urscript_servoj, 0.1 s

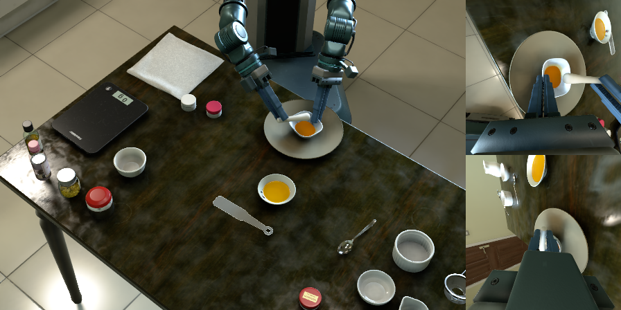R joints 9 69 83 43 -57 31, 746 -141 834, 62 48 -61, -49 -36 -79, 13. L joints -15 78 87 7 -57 -135, 713 -39 781, 49 -25 -83, 40 -79 47, 2. Torso joints 491. Camera 1956 -384 2186, -63 6 -78, 10 100 0
servoj([0.1552, 0.069, 0.083, 0.7514, -0.9964, 0.5398]) # right
rq_move(213) # right
servoj([-0.2685, 0.078, 0.087, 0.1272, -0.9986, -2.3549]) # left
rq_move(250) # left
set_torso([0.491])

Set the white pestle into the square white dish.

servoj([0.1556, 0.070, 0.083, 0.7538, -0.9962, 0.5388]) # right
rq_move(255) # right
servoj([-0.2688, 0.078, 0.087, 0.1257, -0.9986, -2.3538]) # left
rq_move(255) # left
set_torso([0.489])
